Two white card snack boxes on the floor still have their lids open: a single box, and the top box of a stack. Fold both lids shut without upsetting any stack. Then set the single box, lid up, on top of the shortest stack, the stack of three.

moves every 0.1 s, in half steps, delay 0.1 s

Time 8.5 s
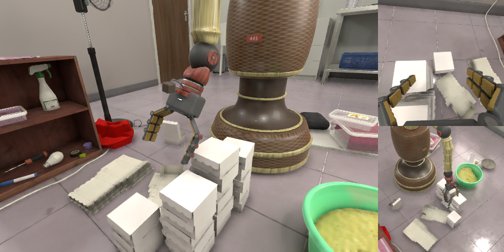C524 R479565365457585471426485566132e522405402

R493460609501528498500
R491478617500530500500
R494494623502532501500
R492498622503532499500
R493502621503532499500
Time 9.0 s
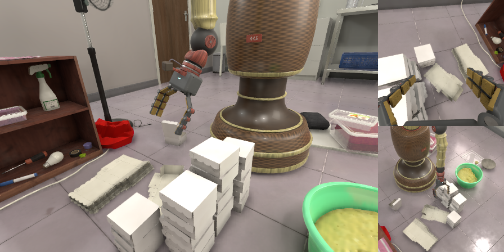C524 R477558393452586483445485582132e516393409

R493508621500532500500
R493514621500534500500
R493518621501534498500
R492522618503534499500
R493528616502534501500
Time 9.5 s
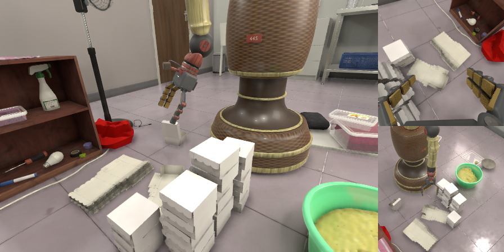C524 R475561423450587497470486594132e507395421

R493534613502536501500
R496540613502536501500
R496542613503536499500
R497544611501536498500
R493542609500536500500
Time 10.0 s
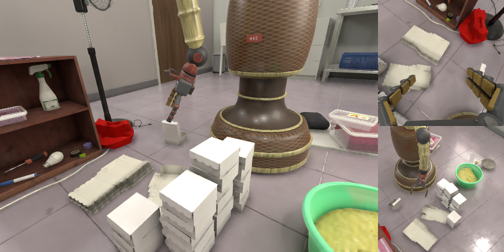C524 R473571452453587513500485599132e497405435

R495544610502536501500
R495542610502536501500
R494542607502536501500
R496540604501534498500
R497538595501532498500
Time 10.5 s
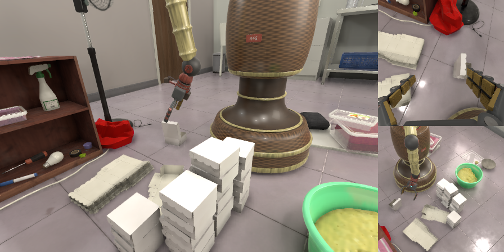C524 R472583479459587527530485594132e489417455

R496528575502524501500
R499518551502518501500
R500506526
hold
hold
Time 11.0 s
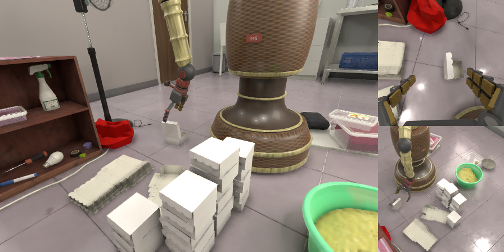C524 R471589494465587533545485588132e486424468

hold
R491514511
R480532525
R470552545
R469558561
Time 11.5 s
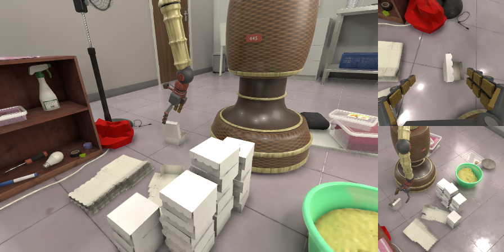C524 R468594497465587534545484588132e486427471

R492556589
R521548614
R549540630
R562536628
R558540611
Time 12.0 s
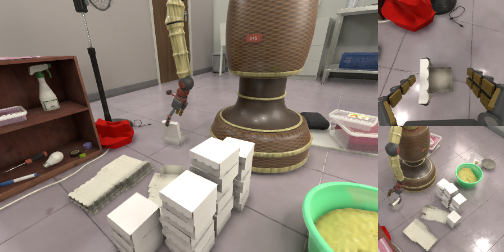C524 R471608522465588533545485588132e489441496

R549552587
R535560562
R524562541
R512556522
R506546509
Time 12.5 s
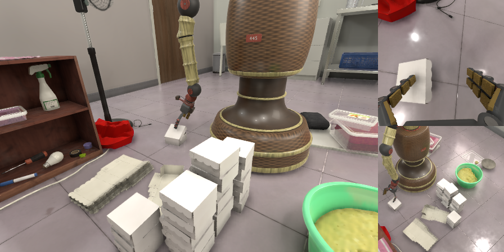C524 R480622540465588533545485588132e500455518

R502524501
Re495514497
hold
hold
R502498501
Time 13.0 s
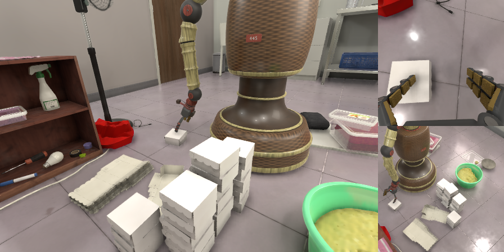C524 R480627540464587533545485588132e503462518

R502502501
R500506500
R501508498
R500508500
R500508500
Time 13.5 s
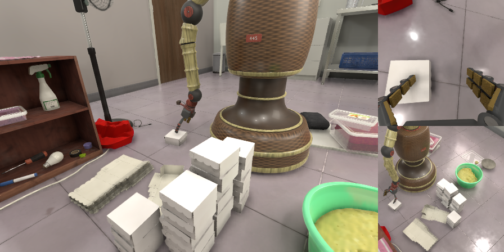C524 R480629540465587533545485588132e504464517

R500508500
R502496501
hold
R502494501
hold
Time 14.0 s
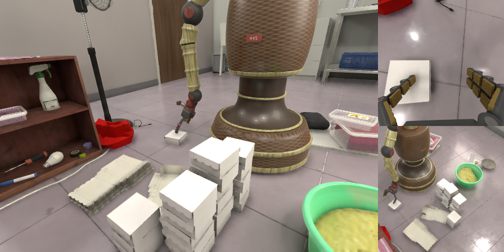C524 R480630540464587533545486588132e505464518

hold
hold
R490482486
R478468472498500503500
R459470453492500509500
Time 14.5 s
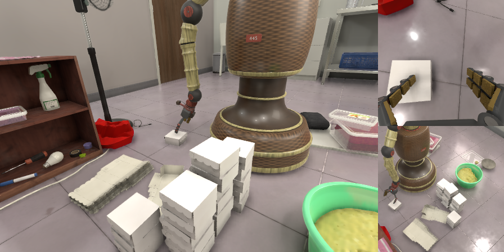C524 R479628538464587533545485588132e504464517

R452488441485500512500
R452502444486498510500
R462508455489498510500
R471512463490498508500
R480524476
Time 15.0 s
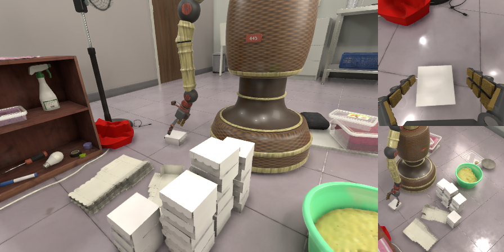C524 R469627526457587525546497589132e501462509

R492540490495498504500
R501546498
R503540499
R500524500
R502510501500500500500
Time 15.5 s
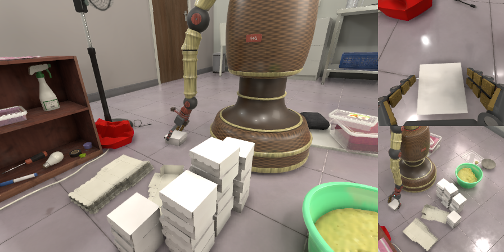C524 R467637524455587522545500589132e511473505

hold
R500496500
R501496498500500500473e506502499
Re506502499
hold
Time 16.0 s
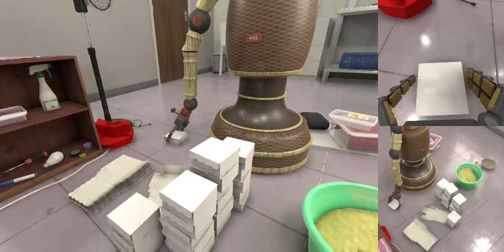C524 R467638524455587523545500589132e512475505

hold
hold
hold
hold
hold
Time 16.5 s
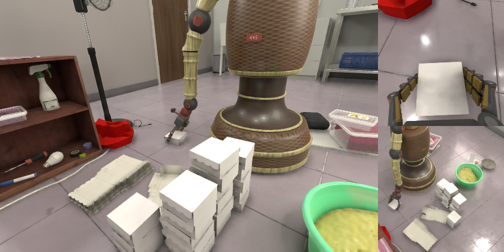C524 R467638524455587523545500589107e513475505

hold
hold
R499476497
R499450490500498500500
R493422477500494500500
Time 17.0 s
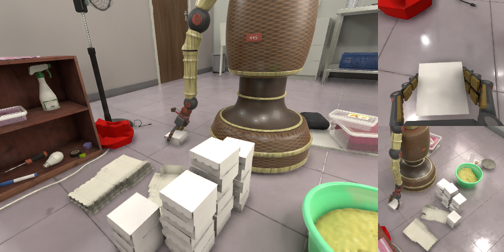C524 R468635523456587523545500589106e512473505

R494412464500492500500
R493410444500492500500
R491420424500490500500
R488436405500486500500
R487448395499486502500
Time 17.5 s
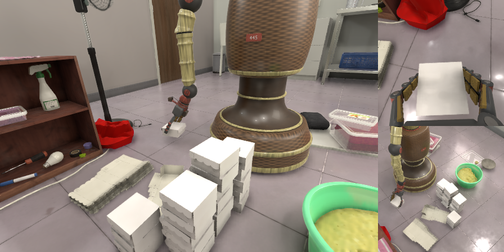C524 R466615510454587520539499592106e503452498

R488452391497484501500
R486452390497484501500
R488454391498484499500
R489456389500484500500
R487456388500484500500
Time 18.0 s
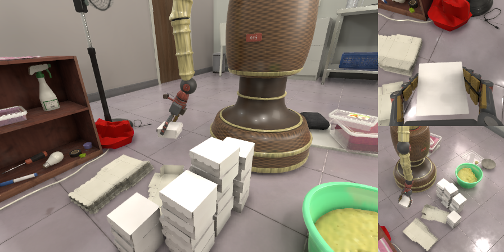C524 R463604483452587513526500596106e499440476

R487458388497482501500
R487460388497480501500
R489462389498478499500
R490466388500478500500
R487466386499476502500
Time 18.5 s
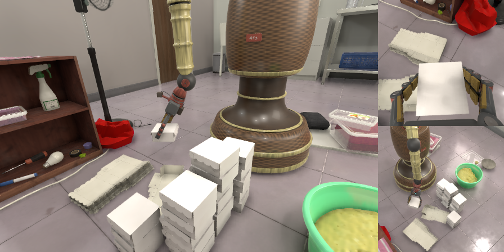C524 R460595455451587505510500599106e501431455

R488470387497474501500
R487470386498472499500
R488472387498472499500
R489474385498472499500
R488476387498470499500
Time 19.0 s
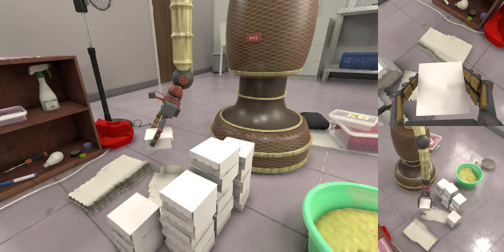C524 R457588426450587494487500599106e505425440

R487476386500468500500
R488476384499468502500
R491478386497468501500
R490480392498470499500
R490482402498472499500
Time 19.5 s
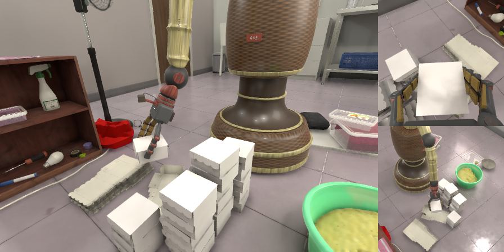C524 R455584397454587481461500592106e509423429

R492484422500478500500
R495488447500484500500
R498490473
hold
R500496500497500501500
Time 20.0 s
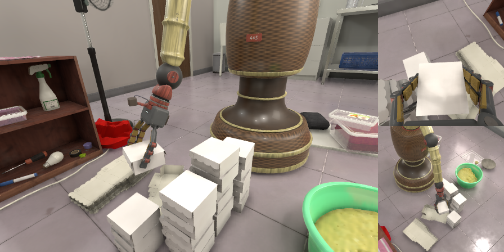C524 R453582382457587475449500586106e511423423

hold
hold
R500500481500492500500
R497504460500486500500
R495506440500480500500
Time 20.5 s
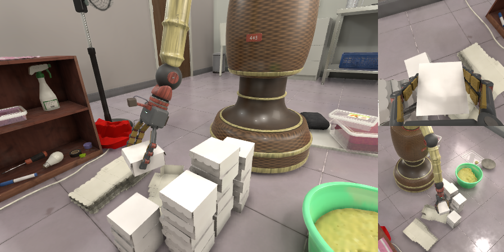C524 R453582379458587473446500584106e512424424

R494508430500476500500e559582534
R493508420500472500500
R494508411497470501500
R495514410497470501500
R497522418497472501500
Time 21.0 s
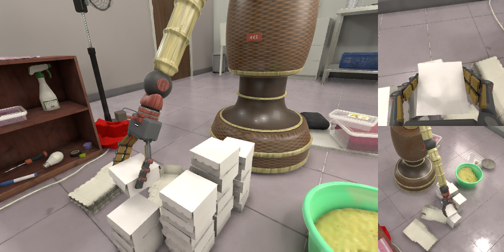C524 R451586360465587465429500570106e523443430

R494532435499478502500
R498542458499486502500
R502544482
R503536495497498501500
R502522501
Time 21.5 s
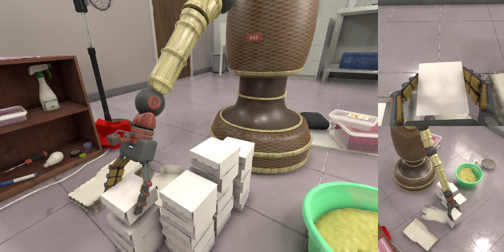C524 R450596348470587460420500559106e525463428

hold
hold
hold
hold
hold
hold
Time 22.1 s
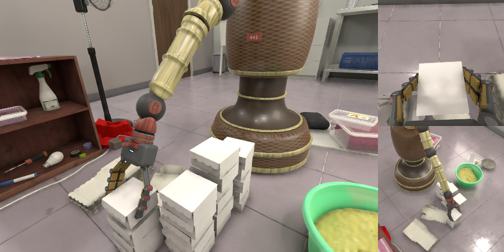C524 R450599348470587460419500559106e526468429

Re472464473
hold
hold
R504494505
hold
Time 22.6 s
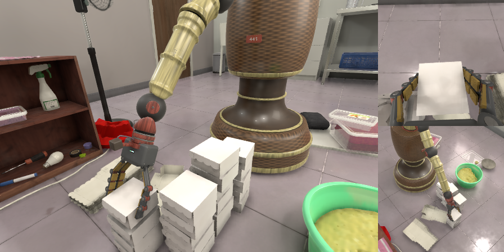C524 R450599348470586460420500559106e523463426

hold
R502500501
R502504501
R502506504
R502506504
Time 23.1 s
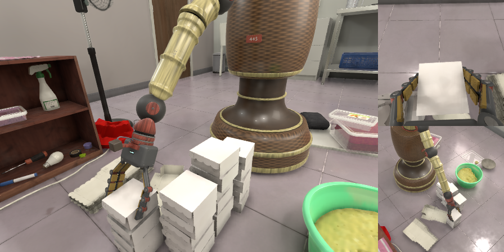C524 R450600348470587460419500559106e523464426

R501504503
R505506503
R503494502
hold
hold
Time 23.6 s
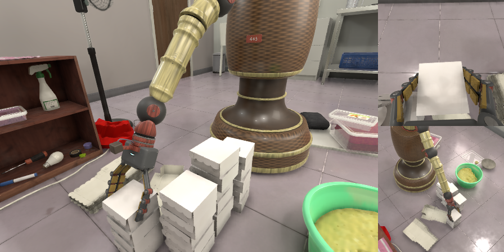C524 R450601348470587460420500559106e523466426

hold
hold
hold
R502494504500500500511
hold
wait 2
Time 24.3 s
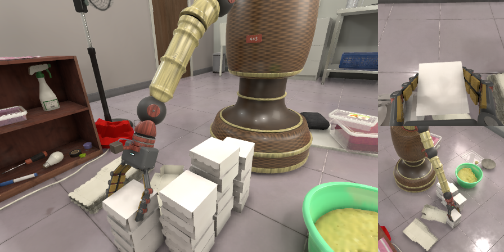C524 R450601348470586460419500559106e523465426

hold
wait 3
R503494502
hold
hold
hold
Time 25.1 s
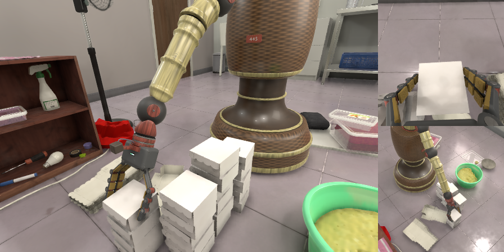C524 R450601348470587460420500559117e523465426

R501492503
R501476503501500498500
R501454503
R502430501502500497500
R506422506505500496500e461388464
R506412506506500494500
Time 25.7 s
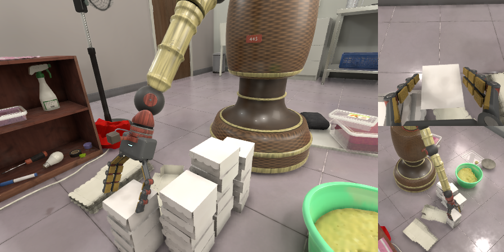C524 R450592348471587461420501559117e521456425

R510412511507500493500
R513426513507500493500
R510446511506500494500
R506470509
hold
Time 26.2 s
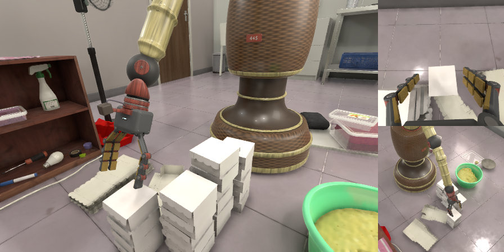C524 R452575349475590465420501560117e515429418

R504496505
hold
hold
hold
hold
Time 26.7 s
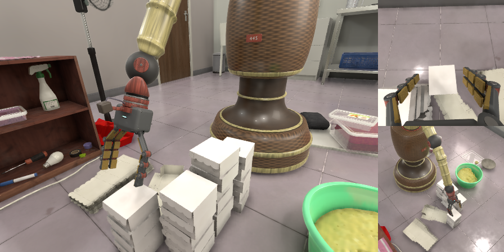C524 R452575350476591465420501560117e514427418

hold
hold
hold
hold
hold
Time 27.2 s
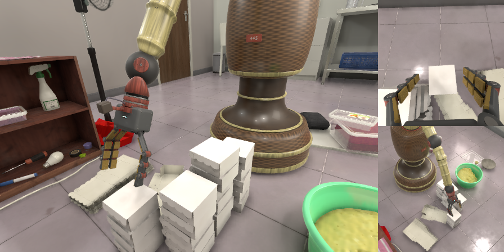C524 R452575350476591465420501560117e514427418

done
